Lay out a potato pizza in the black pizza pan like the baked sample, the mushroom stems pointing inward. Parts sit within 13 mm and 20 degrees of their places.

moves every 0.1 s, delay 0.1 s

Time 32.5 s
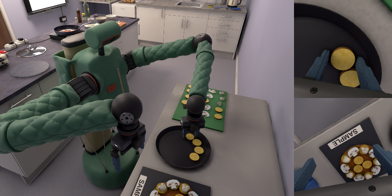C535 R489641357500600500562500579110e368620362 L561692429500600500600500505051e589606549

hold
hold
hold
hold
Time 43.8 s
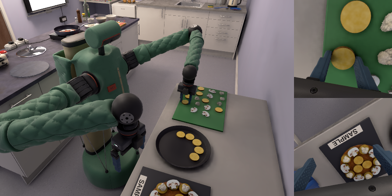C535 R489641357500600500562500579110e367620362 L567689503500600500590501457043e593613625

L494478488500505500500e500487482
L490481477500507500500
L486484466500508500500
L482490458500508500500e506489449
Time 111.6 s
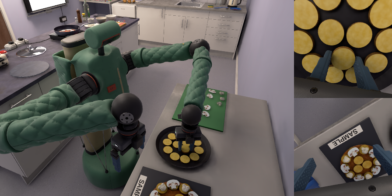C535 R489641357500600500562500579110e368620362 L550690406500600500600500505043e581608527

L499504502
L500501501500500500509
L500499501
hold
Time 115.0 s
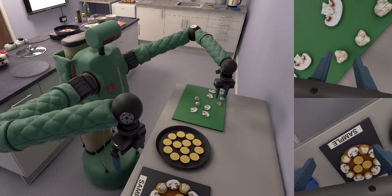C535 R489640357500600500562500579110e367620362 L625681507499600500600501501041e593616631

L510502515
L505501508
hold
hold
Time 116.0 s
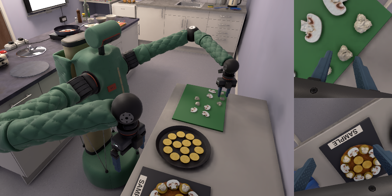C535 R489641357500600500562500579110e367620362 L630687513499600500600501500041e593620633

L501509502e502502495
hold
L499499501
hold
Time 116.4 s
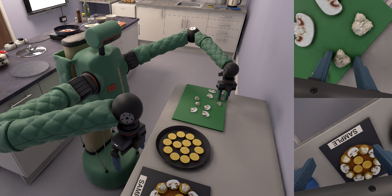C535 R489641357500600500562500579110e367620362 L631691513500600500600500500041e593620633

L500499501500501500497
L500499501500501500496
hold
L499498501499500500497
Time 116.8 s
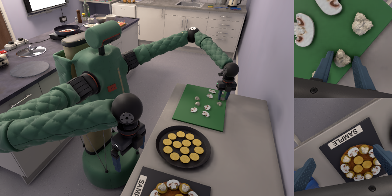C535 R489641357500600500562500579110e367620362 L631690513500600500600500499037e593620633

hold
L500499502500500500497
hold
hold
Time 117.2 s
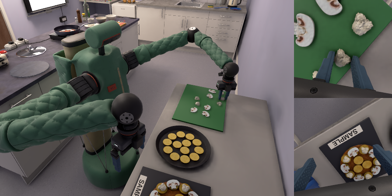C535 R489641357500600500562500579110e367620362 L631690513499600500600501499032e593621633

L500499501500500500497
hold
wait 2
L499494501
L499488500
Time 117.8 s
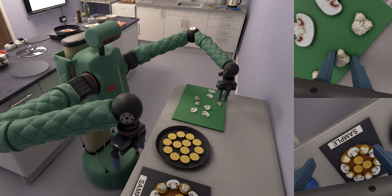C535 R489641357500600500562500579110e367620362 L631690513499600500600501499030e593620633

L495481496
L490478490
L482480480e503487480
L474484471
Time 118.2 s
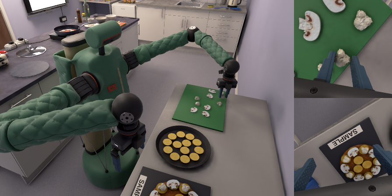C535 R489640357500600500562500579110e367620362 L628683510500600500600500499030e593617630

L468489463
L464493458e507490460
L462497456e506488456
L461498456e506491454
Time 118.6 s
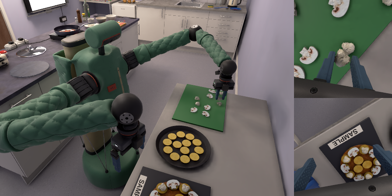C535 R489641357500600500562500579110e367620362 L615679493500600500600500499030e595611616

L463498458e505493454
L462499457e504494452
L462499457e502493451
L462499457e501495450
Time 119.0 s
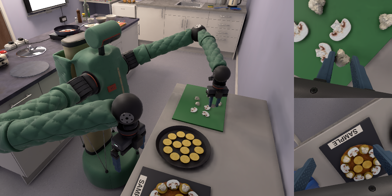C535 R489641357500600500562500579110e367620362 L599679475500600501600500499030e596607598

L462499457e499495448
L462499457e497496447
L463499457e495497447
L462500456e494499446
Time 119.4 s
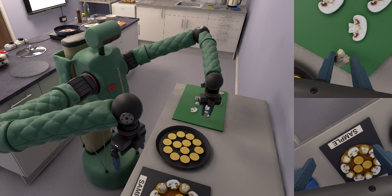C535 R489641357500600500562500579110e367620362 L584680456499600501600501499030e595604578

L463503457e493501446
L463504458e491502446
L467505463e490504451
L472505469
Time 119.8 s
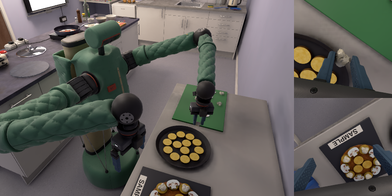C535 R489641357500600500562500579110e368620362 L569681438499600501600501499030e591602559

L481504479
L488503487
L495501495
hold
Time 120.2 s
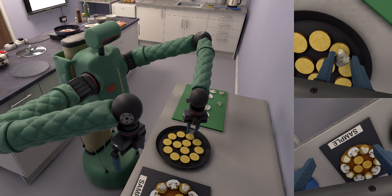C535 R489641357500600500562500579110e368620362 L562684429499600501600501499030e589604551

hold
L500506502
L500513501
L500515501e501509491
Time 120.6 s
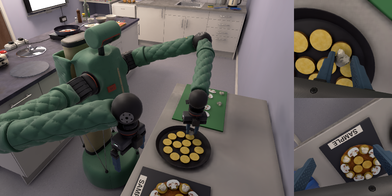C535 R489640357500600500562500579110e368620362 L561686429499600500600501499030e590605550

L500510501e500506492
L500504502e500505493
L499501502499500499510e500506493
hold
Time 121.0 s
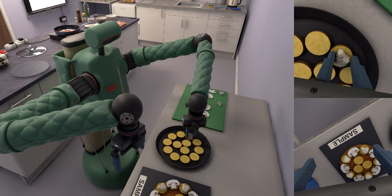C535 R489641357500600500562500579110e368620362 L562690429500600500600500499030e590606550

hold
hold
hold
hold
L500493501
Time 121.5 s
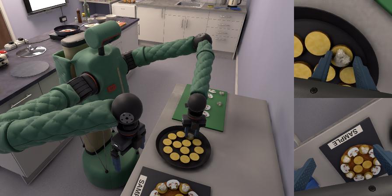C535 R489641357500600500562500579110e368620362 L562690429500600500600500499040e590606550

L500487502
L502481507
L504480514
L508482525
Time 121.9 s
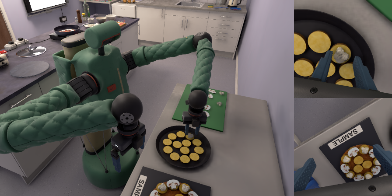C535 R489641357500600500562500579110e368620362 L562684431500600500600500499040e590603554

L511485535e506496528
L515489543500501500500e508499536
L516493547e508501540
L517497550e508504542
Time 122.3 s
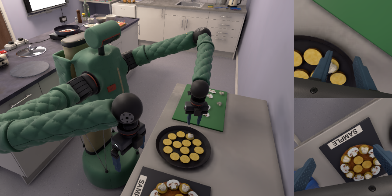C535 R489641357500600500562500579110e368620362 L568680448500600500600500498040e593601571

L516498549e507505543
L517498550501501500500e507508545
L516499549e505509544
L517500551e503509546
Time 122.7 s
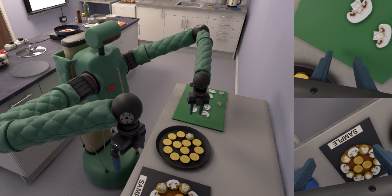C535 R489641357500600500562500579110e367620362 L575679468500600500600500497040e595603592

L517501550500501501500e501510546
L517501550e500512547
L516503548e499513544
L514504544
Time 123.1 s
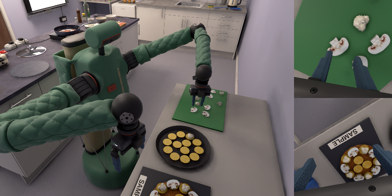C535 R489640357500600500562500579110e367620362 L582680488500600499600500496040e594607613

L512504536
L508503526501501500500
L505501516
L502500508
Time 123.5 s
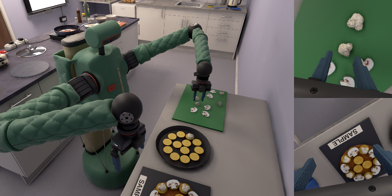C535 R489640357500600500562500579110e367620362 L586682499499600500600501495040e593611625

hold
hold
hold
L500508501
L501516501499501500500e504507494
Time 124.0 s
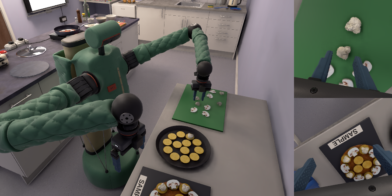C535 R489641357500600500562500579110e367620362 L586682500500600500600500495040e593612625

L501519502e503505494
L500515502500501500500e504506494
L499509501
hold
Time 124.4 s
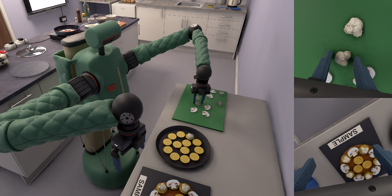C535 R489640357500600500562500579110e367620362 L586690500499600500600501494040e594614624

L500499501
L500499502499500499497
L500499502499500499496
L500499501500500500500
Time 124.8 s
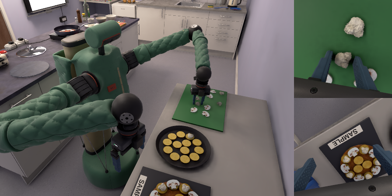C535 R489641357500600500562500579110e367620362 L586691500500600500600500494040e594614625

hold
hold
L499499502500500500497
L499498502
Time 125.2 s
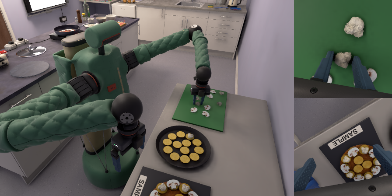C535 R489641357500600500562500579110e367620362 L586691500500600500600500494033e594614624

L500498502500500500497
hold
L500499501500500500497
hold
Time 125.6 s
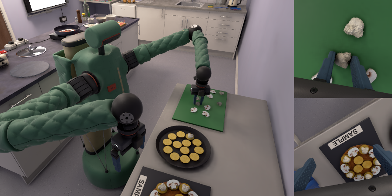C535 R489641357500600500562500579110e367620362 L586690500500600501600500494028e594614624

hold
L499499501499500500497
hold
L500499502500500500496
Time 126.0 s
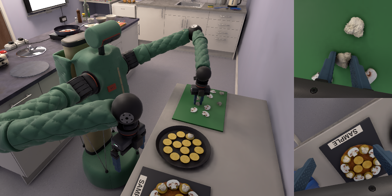C535 R489641357500600500562500579110e367620362 L586690500500600500600500494027e594614625

L500499502500500500509
L500499501500500500509
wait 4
L499494501
L499487500
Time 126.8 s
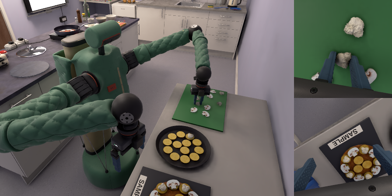C535 R489641357500600500562500579110e367620362 L586690500500600500600500494027e594614625

L498481495
L497479488500501500500e500488483
L494480475500502500500
L491484463500502500500
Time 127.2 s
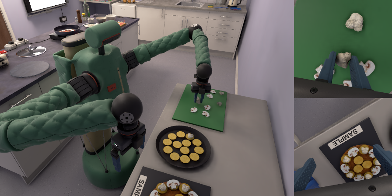C535 R489641357500600500562500579110e367620362 L585683496500600500600500493027e594609619

L490490453500502500500e506490447
L489494448e505491441
L488496446499502500500e503494439
L487498445e502497438
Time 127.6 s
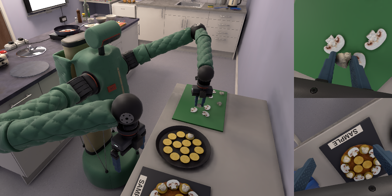C535 R489641357500600500562500579110e368620362 L581680476499600501600501491027e595605597

L487498446499502499500e500500439
L488499446e498502439
L488499445499502500500e495503438
L488498446499502500500e493504439
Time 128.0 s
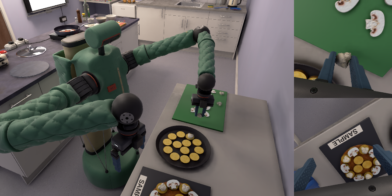C535 R489641357500600500562500579110e368620362 L577680453500600501599500488027e594603574

L487499445499502500500e491507438
L488502446e489509440
L488503445500502500500e486511439
L488504447e484512441
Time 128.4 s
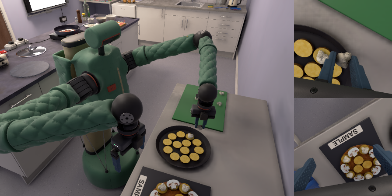C535 R489641357500600500562500579110e368620362 L572680429500600500599501486027e590605551

L489505453499502499500e485514446
L491505461499502499500e486514455
L494503473e490513467
L496503484499501500500e493511476
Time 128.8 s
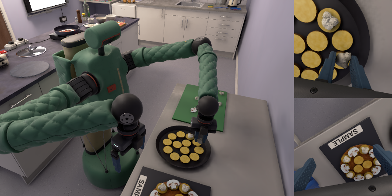C535 R489641357500600500562500579110e368620362 L568683410500600501598500483027e584608534

L499500494
hold
hold
hold
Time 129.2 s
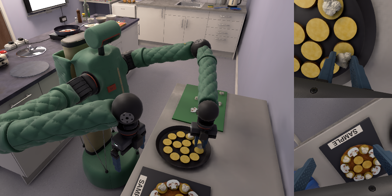C535 R489640357500600500562500579110e368620362 L567684407500600500598500482027e584609532

L499506501
L499514501
L500515501
L500509501
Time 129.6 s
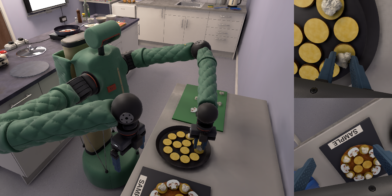C535 R489641357500600500562500579110e368620362 L567688407500600500598500482027e584611532

L500504501
L499501502500500500513
hold
hold
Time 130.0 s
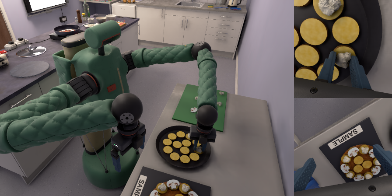C535 R489641357500600500562500579110e368620362 L567690407500600500598500482040e585612531

hold
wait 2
L500493501
L500487502
L501481508500498500500e498495500
